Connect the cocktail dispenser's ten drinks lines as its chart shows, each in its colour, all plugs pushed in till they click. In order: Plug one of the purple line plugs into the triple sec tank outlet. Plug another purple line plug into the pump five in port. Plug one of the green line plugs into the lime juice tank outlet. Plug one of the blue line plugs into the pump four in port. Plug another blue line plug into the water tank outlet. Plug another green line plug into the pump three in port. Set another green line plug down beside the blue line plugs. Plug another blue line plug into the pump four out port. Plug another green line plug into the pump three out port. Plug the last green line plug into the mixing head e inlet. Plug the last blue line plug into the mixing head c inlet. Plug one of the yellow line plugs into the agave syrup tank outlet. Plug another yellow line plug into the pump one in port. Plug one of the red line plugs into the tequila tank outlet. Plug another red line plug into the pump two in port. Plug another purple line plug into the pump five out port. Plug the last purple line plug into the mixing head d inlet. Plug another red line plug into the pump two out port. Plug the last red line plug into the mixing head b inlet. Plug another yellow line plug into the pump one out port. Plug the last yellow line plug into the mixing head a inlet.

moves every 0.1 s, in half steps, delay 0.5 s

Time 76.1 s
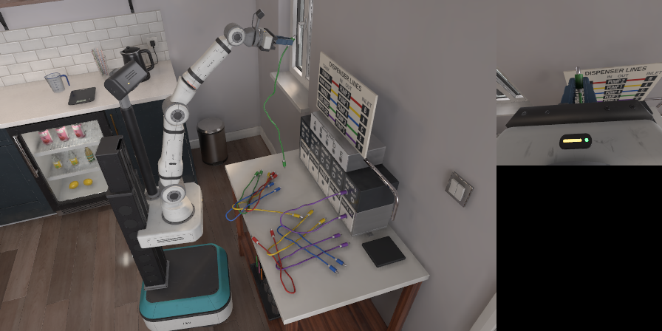C539 R539628594592526528529500404014e420676556

R511604472488508532500
R507598465489508531500
R499590453491508527500
R491586447493506524500
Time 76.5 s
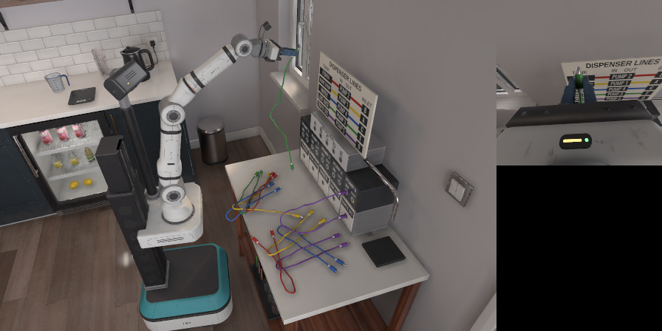C539 R544641594590530531533500406014e417675555

R484584435495506520500
R480584431495504516500
R477584427495502513500
R475582423496500511500
